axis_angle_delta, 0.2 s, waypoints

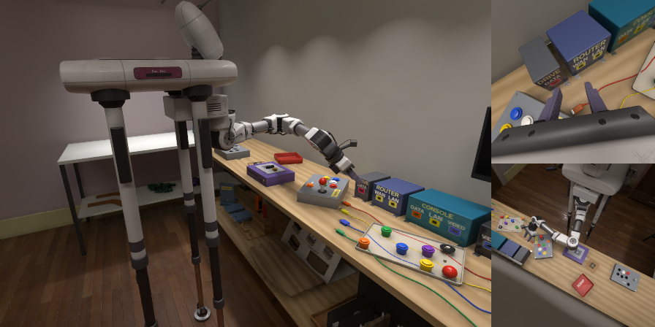R 676 -337 120, 63 -27 -73, -39 -92 0, 44. Base. Camera -168 -1051 525, 42 85 -31, 89 -45 -3

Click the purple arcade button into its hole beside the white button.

position: -1.0 -5.8 0.2; rotation: 0.00 0.00 -1.00 6.0
base: 0.0 0.0 0.0
